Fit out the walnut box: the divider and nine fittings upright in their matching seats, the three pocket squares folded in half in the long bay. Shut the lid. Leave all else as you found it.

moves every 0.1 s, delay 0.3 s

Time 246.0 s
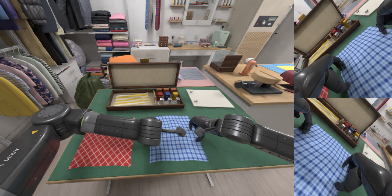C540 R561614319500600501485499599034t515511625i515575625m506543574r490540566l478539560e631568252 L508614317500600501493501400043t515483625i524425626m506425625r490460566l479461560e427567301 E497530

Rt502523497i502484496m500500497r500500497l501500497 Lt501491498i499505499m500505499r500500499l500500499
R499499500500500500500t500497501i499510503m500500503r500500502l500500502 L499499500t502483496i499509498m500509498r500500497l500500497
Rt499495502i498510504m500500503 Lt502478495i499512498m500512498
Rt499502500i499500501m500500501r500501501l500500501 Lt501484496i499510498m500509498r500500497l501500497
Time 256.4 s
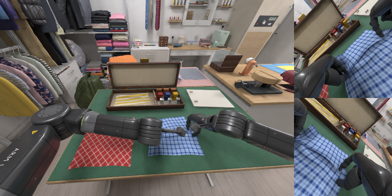C540 R558614323500600501485499599031t514520625i524556626m507576625r490540566l478539560e629571256 L508614317500600500493500400000t515461625i523449626m502453625r490457556l478458551e427567301 E497530

Rt501512498i498498498m500496499r500500499l501500499
Rt501520496i498496498m500493498r500500497l501500497
Rt502523494i498494497m499491497
Rt501517495i498494498m499493498r500500497l501500497
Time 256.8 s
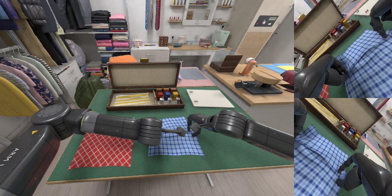C540 R558614323500600500485500599027t515520625i524548625m507575625r490540566l478539560e629571256 L508614317500600500493500400000t515461625i523449626m502453625r490457556l478458551e427567301 E497530

R499500499t501510497i498494498m500495499r500500497l501500497
Rt502509498i498493498m500497500r500500497
R499499499t500495503i502501501m501501503r500500504l499500504 L499499499
Rt501498503m500501503
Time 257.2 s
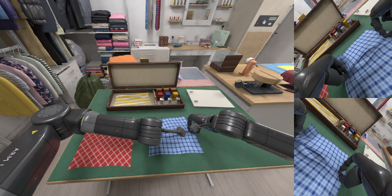C540 R558615323500600501485499599004t515538621i522546623m506567622r490540563l479539557e629571256 L508614317500600500493500400000t515461625i523449626m502453625r490457556l478458551e427567301 E497530

Rt501501502m500499502l500500504
R499499499t501503501m500497501
Rt501505500m500496500
Rt501506500m500495500
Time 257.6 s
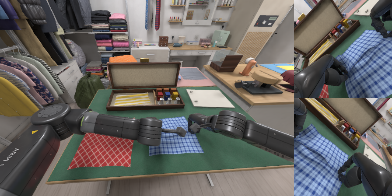C540 R558614323500600501485499599005t514535623i523546624m506565624r490540565l478539559e629571256 L508614317500600500493500400000t515461625i523449626m502453625r490457556l478458551e427567301 E497530

Rt501507500m500495500
Rt501508500m500495500
Rt501504499m500495500
R499500500t501500498i499504499m500497500
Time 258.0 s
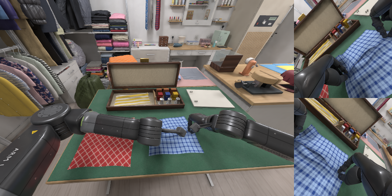C540 R558614323500600501485499599002t514537625i524547625m506561625r490540566l479539560e629571256 L508614317500600500493500400000t515461625i523449626m502453625r490457556l478458551e427567301 E497530

R499497500i501508501
R499493500t501499498i500506501
R499490499t500499500i500505501
R500490499
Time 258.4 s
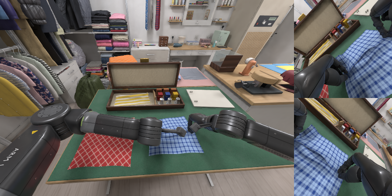C540 R558614323500600501485499599000t514539625i524548625m506556625r490540566l479539560e629571256 L508614317500600500493500400000t515461625i523449626m502453625r490457556l478458551e427567301 E497530

R500493499
R499497499
hold
hold
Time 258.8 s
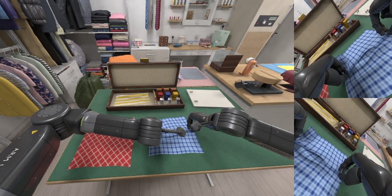C540 R558611323500600501485499599003t515538624i524555625m506556625r490540566l479539560e629570256 L508614317500600500493500400000t515461625i523449626m502453625r490457556l478458551e427567301 E497530

R500499498t500499500i500502500m500502500
R501499496499500500500t500493500i500507500m500507500
R502499495t500488500i500513500m500513500
R501499495t500484500i500515500m500516500
R501499496t500482500i500518500m500517500
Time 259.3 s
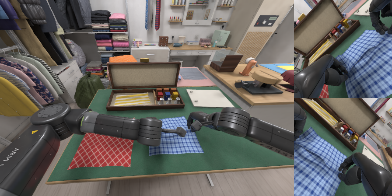C540 R559611322500600501485499599004t515537624i524556625m506557625r490540566l479539560e629570256 L508614317500600500493500400000t515461625i523449626m502453625r490457556l478458551e427567300 E497530

Rt500485500i500514500m500514500
R500500498t500491500m500508500
R499501499
R499502499
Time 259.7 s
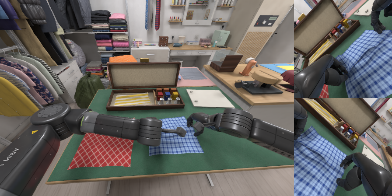C540 R560611321500600500485500599042t515519625i524576626m506576625r490540566l479539560e630569255 L508614317500600500493500400000t515461625i523449626m502453625r490457556l478458551e427567301 E497530

R499502499
R500502499
R500502499
R499502499
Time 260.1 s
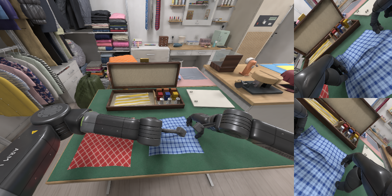C540 R559612321500600500485500599054t515512624i524581625m506581625r490540566l479539560e630569254 L508614317500600500493500400000t515461625i523449626m502453625r490457556l478458551e427567301 E497530

hold
hold
hold
R499500499
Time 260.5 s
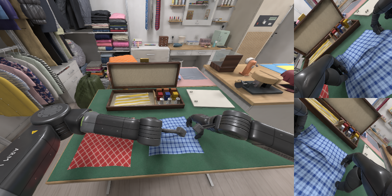C540 R560613321500600500486500599054t515512625i524581625m506581625r490540566l479539560e630569254 L508614317500600500493500400000t515461625i523449626m502453625r490457556l478458551e427567301 E497530

R499502499
R499502499
R499501499
R499501499
R499501499
R500501499m500501500
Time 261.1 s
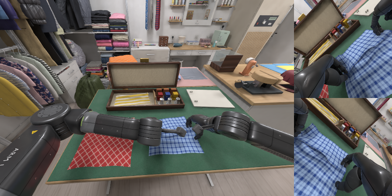C540 R559614321500600500485500599054t515512625i524581625m506581625r490540566l479539560e630570254 L508614317500600500493500400000t515461625i523449626m502453625r490457556l478458551e427567301 E497530

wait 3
Rt500505500i500495500m500496500
hold
Ri500495500m500495500
R499500499t500505500i500495500m500495500
Ri500495500m500496500
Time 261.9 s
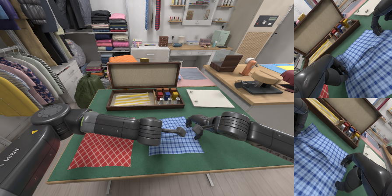C540 R560614321500600500485500599053t515512624i524581625m506580625r490540566l479539560e630570254 L508614317500600500493500400000t515461625i523449626m502453625r490457556l478458551e427567301 E497530

Rt500505500i500495500m500495500
Rt500505500i500494500m500495500
Rt500505500i500494500m500495500
Rt500506500i500494500m500495500
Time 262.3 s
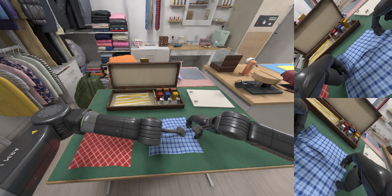C540 R559614321500600500485500599046t515515625i524576626m506575625r490540566l479539560e630570254 L508614317500600500493500400000t515461625i523449626m502453625r490457556l478458551e427567301 E497530

Rt500506499i500493499m500495500
Rt500506499i500493499m500495500
Rt500506500i500494500m500495500
Rt500505500i500495500m500495500
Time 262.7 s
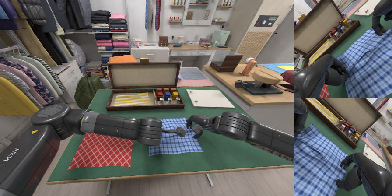C540 R559614321500600500485500599038t515518625i524572626m506570625r490540566l479539560e630570254 L508614317500600500493500400000t515461625i523449626m502453625r490457556l478458551e427567301 E497530

Rt500505500i500495500m500495500
Rt500507500i499494500m500494500
Rt501508500i499494500m500494500
Rt501508500i500493500m500494500
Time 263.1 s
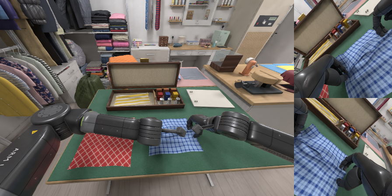C540 R559614321500600500485500599029t515521625i524565626m506565626r490540566l479539560e630570254 L508614317500600500493500400000t515461625i523449626m502453625r490457556l478458551e427567301 E497530

Rt500507499i500493499m500494499
Rt500508500i500494500m500494500
Ri500494500m500494500
R500500498t500508500i500494500m500499500
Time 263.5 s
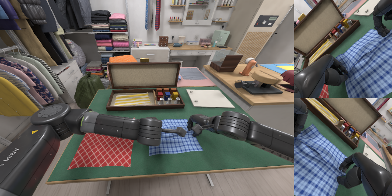C540 R559614321500600500485500599016t515527625i524558626m506559626r490540566l479539560e630570254 L508614317500600500493500400000t515461625i523449626m502453625r490457556l478458551e427567301 E497530

R500501498t500510499i500493498
Rt500511499
Rt500508499i499498500m500499500
R499500499t501514496i498496499m499494498r500501499l500500499
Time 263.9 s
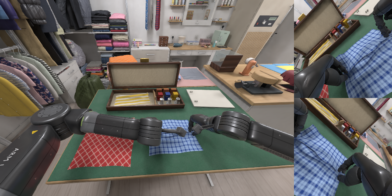C540 R560614321500600500485500599007t515532626i524552626m507556626r490540566l479539560e630570254 L508614317500600500493500400000t515461625i523449626m502453625r490457556l478458551e427567301 E497530

Rt502521492i497492496m499491496r500500497l500500497
Rt503525490i496488495m499489495l501500497
R500500499r500500497
Rt503522491r500500497l501501497
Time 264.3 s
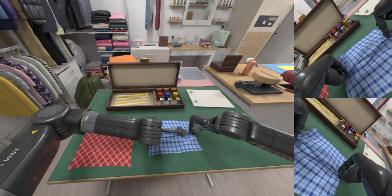C540 R560614321500600500485500599000t514538626i524549625m506554625r490540566l479539560e630570254 L508614317500600500493500400000t515461625i523449626m502453625r490457556l478458551e427567301 E497530

Rr500500497
Rr500500497l500500498
Rr500500497l500500498
Rl500500498
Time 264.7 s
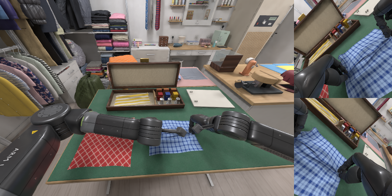C540 R559614321500600500485500599000t514540625i525548625m506552625r490540562l479539556e630570254 L508614317500600500493500400000t515461625i523449626m502453625r490457556l478458551e427567301 E497530

Rr500501498l500501498
R500497498r499501498 L499496500
R500494498l500501499 L499493500
R500489499r499501499l500501499 L499489500
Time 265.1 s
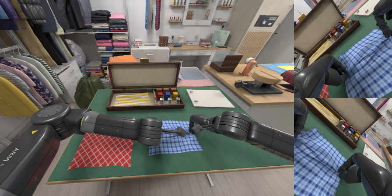C540 R559614321499600500485500599000t514540625i525548625m506552625r491540559l479540553e630570254 L508614317500600500493500400000t515461625i523449626m502453625r490457556l478458551e427567301 E497530

R499485499 L499486499
R499482499r500502499l500501499 L499482500
R500480499 L499480500
R500476500 L499476500
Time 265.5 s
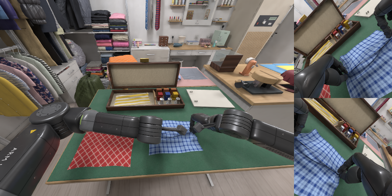C540 R560611321500600500485500599000t514540625i524548625m506552625r490541557l478541551e630569254 L508611317500600500494500400000t515461625i523449626m502453625r490457556l478458551e427566301 E497530

R500474499 L498474500e501483501
R499472499 L498471500e500474501
R499471499 L498471500e499469500
R500471500 L499471500e500475500
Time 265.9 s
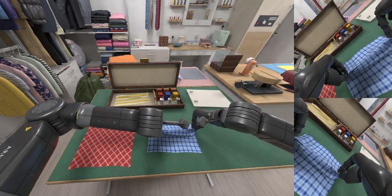C540 R560603321500600500485500599000t514540625i525548625m506552625r490543556l478542551e630567255 L507603318500600500494500400000t515461625i523449626m502453625r490457556l478458551e427562301 E497530

R500471500 L499471501e501479499
R499474499 L499474500e500477498
R499477499 L499477500e499472496
R500481499 L498481500
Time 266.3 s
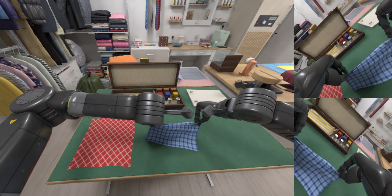C540 R560591321500600500485500599000t514540625i525548625m506552625r490543556l478542551e630564257 L507591318500600500494500400000t515461625i523448626m502453625r490457556l478458551e427551301 E497530

R500483499 L498483500
R499487499 L499487499
R499490500 L499490499
R500493500 L499494499
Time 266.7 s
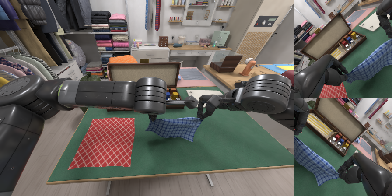C540 R560583321500600500486500599000t514540625i525548625m506552625r490543556l478542551e629562261 L507582319500600500493500400000t515461625i523448626m502453625r490457556l478458551e426542300 E497530

R500496499
hold
hold
hold
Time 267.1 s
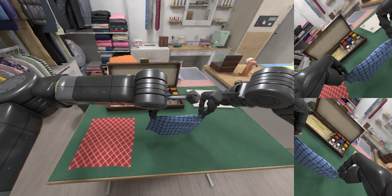C540 R560579321500600500485500599000t514540625i525548625m506552625r490543556l478542551e628561262 L507579319500600500494500400000t515461625i523448626m502453625r490457556l478458551e427540300 E497530

hold
R499499499
hold
hold
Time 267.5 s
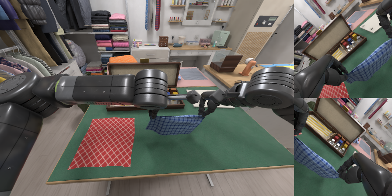C540 R560579321500600500485500599000t514540625i525548625m506552625r490543556l478542551e628561262 L507579319500600500494500400000t515461625i523448626m502453625r490457556l478458551e427540300 E497530

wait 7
R496498500 L495499500
R492498501 L491498502
R488497503 L488498503
R486496504501500499500 L485498504501500500500
R483496504 L483498504
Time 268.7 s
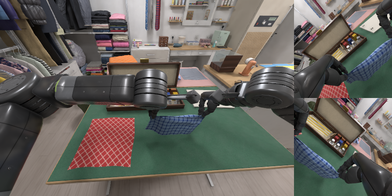C540 R560579321499600500485500599000t514540625i525548625m506552625r490543556l478542551e627561263 L507579319500600500494500400000t515461625i523448626m502453625r490457556l478458551e426540300 E497530

R481496505501500500500 L481498505501500500500
R479495506501500500500 L478498506501500500500
R476495506502500500500 L475497507502500500500
R473494507 L473497508502500500500e474500490
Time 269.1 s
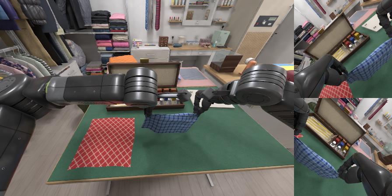C540 R554578323500600500485500599000t514540625i525548625m506552625r490543556l478542551e624562269 L501579321500600501493501400000t515461625i523448626m502453625r490457556l478458551e421541298 E497530

R470494508502499500500e477497526 L470497509502500500500
R467494510502500500500e475495526 L467497510
R465493510502500500500 L465496510502500500500
R464493510502500500500 L464497510502500500500
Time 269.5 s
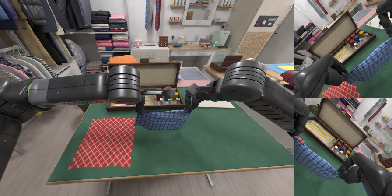C540 R545576326500600502486498599000t514540625i525548625m506552625r490543556l478542551e616562279 L492578324500600503493503400000t515461625i523448626m502453625r490457556l478458551e411542295 E497530

R464493511502500500500 L463497511502500500500
R464493511503500500500 L464497511502500500500
R464493511 L464497511502500501500
R465493511502500500500 L465497512502500501500
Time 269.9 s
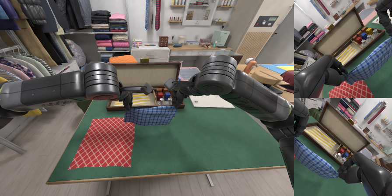C540 R531574331500600505485495599000t514540625i525548625m506552625r490543556l478542551e605560290 L478577329500600506494506400000t515461625i523448626m502453625r490457556l478458551e399543289 E497530

R466493512503500500500 L466497514503500500500
R470494515503500501500 L471498517503500500500
R476495519503500501500 L477498520503500500500e490503490
R484496525504500501500e485495506 L486499525503500500500e497501497
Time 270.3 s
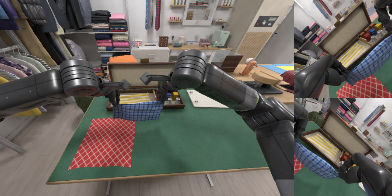C540 R516572336500600507485493599000t514540625i525548625m506552625r490543556l478542551e591558299 L463576335499600508493508401000t515461625i523448626m502453625r490457556l478458551e388546281 E497530

R490497530504499500500 L491499531504500500500
R495498534505500500500 L496499534505500501500
R497499535505500501500 L498500535505500501500
R499499537505500501500 L499499536505500500500
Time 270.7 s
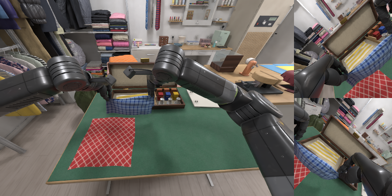C540 R505570346500599512486488598000t514540625i524548625m506552625r490543556l478542551e580555304 L453576345500599513493513401000t515461625i523448626m502453625r490457556l478458551e384548276 E497530

R500499537505500501500 L499499536505500500500
R499499536505500501500 L500500535505500500500e513501512
R499499536505500501500 L500500535505500500500
R499499536505499500500 L499499535505500500500
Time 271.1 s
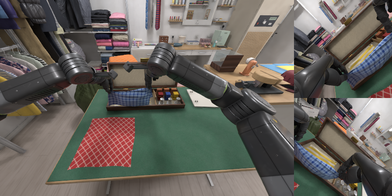C540 R503569360500599517485483597000t514540625i524548625m506552625r490543556l478542551e577555304 L452576359499598518493518402000t515461625i523448626m502453625r490457556l478458551e387549280 E497530

R500500534505499500500e489498502 L499500533504500500500
R500501531505500501500e489498502 L499501530504500501500
R500502528504500501500 L500502527504500501500
R499504525503500501500 L500504524503499500500
